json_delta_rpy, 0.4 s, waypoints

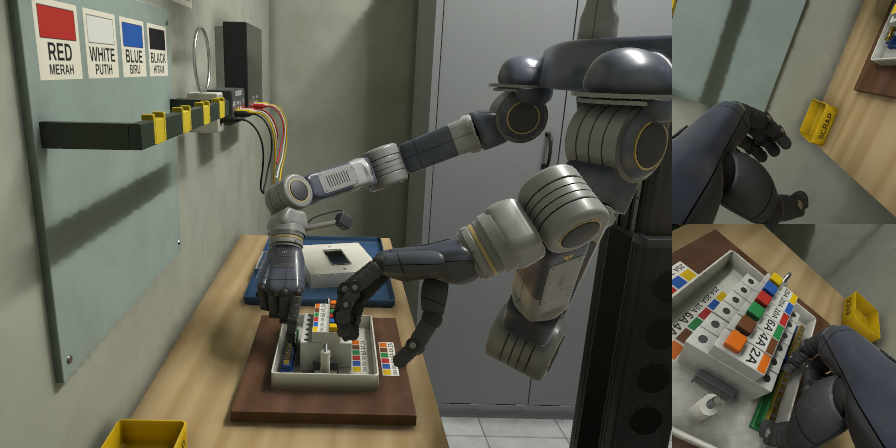R 527 93 53, -1 1 -100, 1 100 1, 34, tips 14 13 124, 14 78 125, 6 45 63, -11 43 56, -22 42 51. L 413 423 198, 43 27 -86, -84 48 -26, 46, tips 15 -16 124, 21 -77 125, 4 -78 125, -12 -78 122, -27 -80 109. Base. Camera 468 980 483, -1 -96 -26, -100 1 2

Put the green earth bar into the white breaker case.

{"right": {"position": {"x": 0.1, "y": -0.8, "z": 5.5}, "rotation": {"roll": -0.3, "pitch": 0.3, "yaw": 0.1}, "grip": 0.19, "thumb": {"thumb_x": 1.9, "thumb_y": 25.8, "thumb_z": -4.0}, "index": {"index_x": 2.9, "index_y": -23.0, "index_z": -4.5}, "middle": {"middle_x": 0.0, "middle_y": -0.5, "middle_z": 0.3}, "ring": {"ring_x": -0.2, "ring_y": 0.2, "ring_z": -0.1}, "little": {"little_x": 0.4, "little_y": 0.0, "little_z": 0.3}}, "left": {"position": {"x": 2.6, "y": 1.1, "z": -1.2}, "rotation": {"roll": -0.1, "pitch": 0.1, "yaw": 0.0}, "thumb": {"thumb_x": 0.2, "thumb_y": 0.1, "thumb_z": 0.0}, "index": {"index_x": 0.0, "index_y": 0.6, "index_z": 0.4}, "middle": {"middle_x": 0.0, "middle_y": 0.5, "middle_z": 0.3}, "ring": {"ring_x": 0.0, "ring_y": -0.3, "ring_z": 0.0}, "little": {"little_x": 0.1, "little_y": 0.2, "little_z": 0.0}}, "base": {"forward": 0.1, "left": 0.1, "turn_left": 0.0}}
